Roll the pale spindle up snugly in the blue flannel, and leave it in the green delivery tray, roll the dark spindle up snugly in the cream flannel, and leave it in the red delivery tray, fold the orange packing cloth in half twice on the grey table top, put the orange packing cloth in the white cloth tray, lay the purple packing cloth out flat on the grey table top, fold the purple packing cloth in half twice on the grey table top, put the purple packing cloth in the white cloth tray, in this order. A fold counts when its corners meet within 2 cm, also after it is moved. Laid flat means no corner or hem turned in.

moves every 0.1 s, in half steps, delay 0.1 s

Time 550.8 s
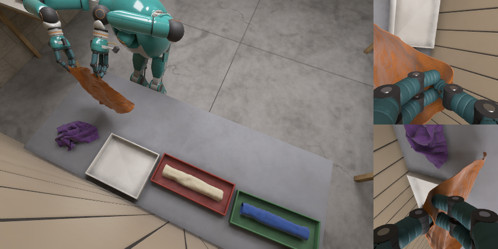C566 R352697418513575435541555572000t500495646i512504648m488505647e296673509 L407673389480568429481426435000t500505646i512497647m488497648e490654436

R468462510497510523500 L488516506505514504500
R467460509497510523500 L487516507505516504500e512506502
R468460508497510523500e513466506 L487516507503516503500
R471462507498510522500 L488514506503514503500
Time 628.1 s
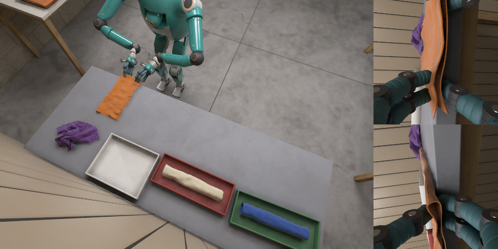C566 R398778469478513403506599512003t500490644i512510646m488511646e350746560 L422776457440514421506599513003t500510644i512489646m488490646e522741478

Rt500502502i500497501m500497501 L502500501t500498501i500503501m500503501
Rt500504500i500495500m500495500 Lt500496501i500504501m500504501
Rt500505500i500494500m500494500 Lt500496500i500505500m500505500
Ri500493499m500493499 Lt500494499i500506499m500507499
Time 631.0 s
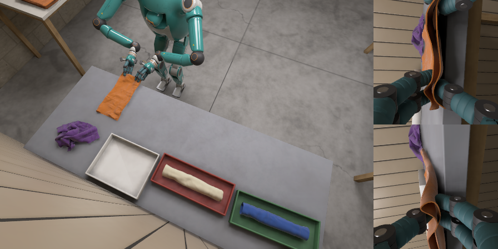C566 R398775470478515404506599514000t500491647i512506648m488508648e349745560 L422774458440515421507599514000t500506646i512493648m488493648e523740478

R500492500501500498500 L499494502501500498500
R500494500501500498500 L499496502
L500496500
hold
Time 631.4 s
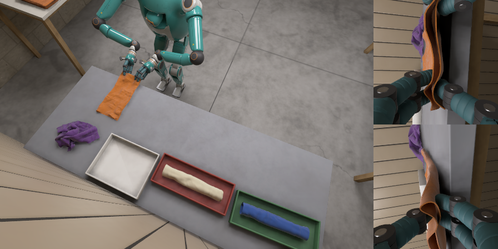C566 R398774470478517404507599516000t500491647i512506648m488508648e348744559 L422772458440516421507599515000t500506646i512493648m488493648e522738477

hold
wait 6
R501492498504500498500m500490496 L500492500504500498500t500484492i500514494m500514493
R501482498507500498500t500511495 L500482500507500498500
R498468499508500496500 L500470497509500495500
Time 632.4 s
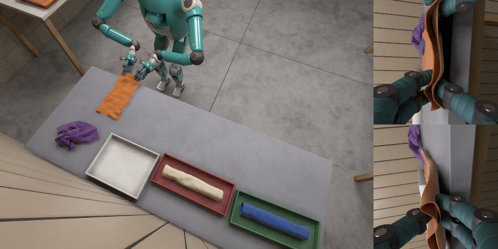C566 R399773470478518404508598517000t500491647i512506648m488508648e348743559 L422771458440517422508598516000t500506646i512493648m488493648e522738476

R498462499512500494500e484464487 L501464496512500494500m500514493
R498452496516500493500 L499452494515500494500
R498448496516500493500 L498450496518500491500e498448480
R498446496518500491500 L498446496519500489500e496442479
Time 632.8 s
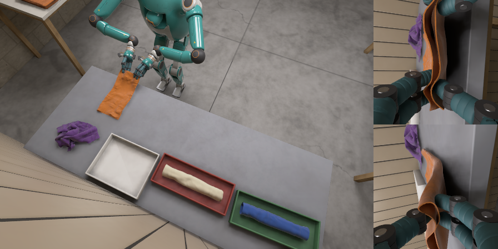C566 R398765469479527406512596525000t500492647i512506648m488508648e345736556 L422764457441526424511596525000t500506646i512494648m488494648e523731474

R498446496519500492500 L498444493518500491500e497442482
R497444495519498492500 L498444493518500491500
R497444495516498493500 L498446493518500491500
R497444495516500493500 L498446496516500493500
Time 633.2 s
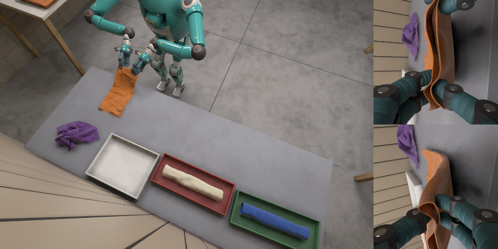C566 R398754468481540410517591538000t500492647i512506648m488508649e342726553 L422752456443540428517591537000t500506646i512494648m488494648e523719470

R497446495515500494500 L498446493513500493500
R498446493512500494500 L498446493513500493500e498446493
R497448495512500494500 L496446492512498494500e498446493
R495446493512500494500 L498446490511498493500
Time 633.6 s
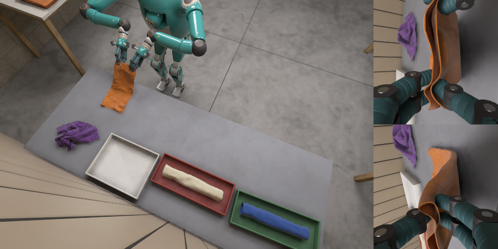C566 R397742467484551415522586547000t500492647i512506648m488508649e341716550 L421741455446551433522585547000t500506646i512494648m488494648e523708468

R496446492511500496500 L496448492511500493500
R496444492511500496500 L496444492512500494500
R498444493512500494500 L498446490512500494500
R497446495512500494500 L498446493511500496500
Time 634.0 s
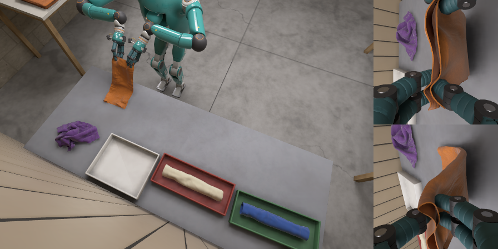C566 R397732465486557419524581553000t500492647i512506648m488508649e341706548 L420730454448557437525581553000t500506646i512494648m488494648e521698467

R497446495511500496500 L497446495509500495500e496458502
R498446496509500495500 L497446495509500495500
R498446496508500496500 L498446496508500496500
R498446496507500498500 L498446496508500496500
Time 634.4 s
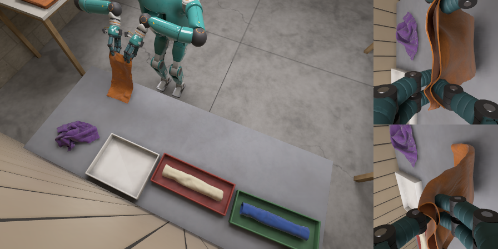C566 R396718464488565425528575560000t500492647i512506648m488508649e342698546 L420717452450565442528575560000t500506646i512494648m488494648e520690468

R498446496505500497500 L499446494505500497500
R497446497505500497500 L498446496504500498500
R497446497506500499500 L500446497505500497500
R500444497506500499500 L500444497505500497500
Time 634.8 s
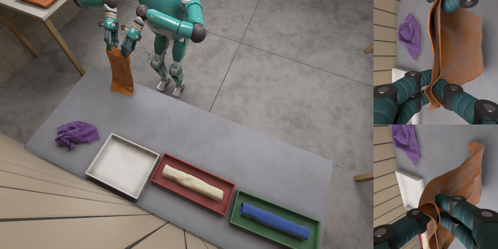C566 R396709463490568428530571563000t500492647i512506648m488508649e344691545 L420707451452568445529572563000t500506646i512494648m488494648e519684468

R500448497504500498500 L500448497505500497500e492466507
R498452499504500498500 L500452497504500498500
R500458500504500498500 L498458499504500498500
R500468500 L498468499
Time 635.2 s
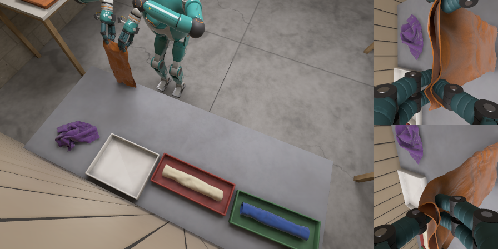C566 R395696463491572431530568566000t500492647i512506648m488508649e346684543 L419694451453572448531568567000t500506646i512494648m488494648e516677470

R498478499501500498500 L500478497
R498490499 L500488500
hold
hold
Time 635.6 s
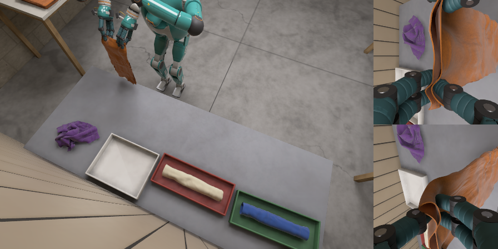C566 R395691463492573432531567567000t500492647i512506648m488508649e348681543 L419689451453573449531567567000t500506646i512494648m488494648e515675470

hold
hold
hold
hold
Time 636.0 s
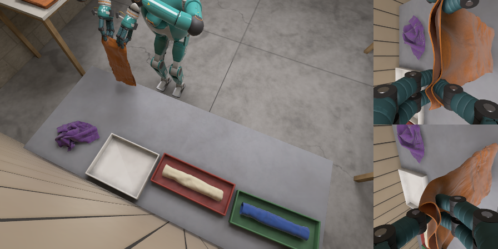C566 R395691463492573432531567567000t500492647i512506648m488508649e348681543 L419689451453572449531567567000t500506646i512494648m488494648e515675470

hold
hold
hold
hold
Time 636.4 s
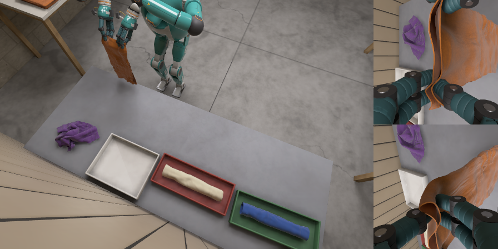C566 R395691463492573432531567567000t500492647i512506648m488508649e348681543 L419689451453572449531567567000t500506646i512494648m488494648e515675470

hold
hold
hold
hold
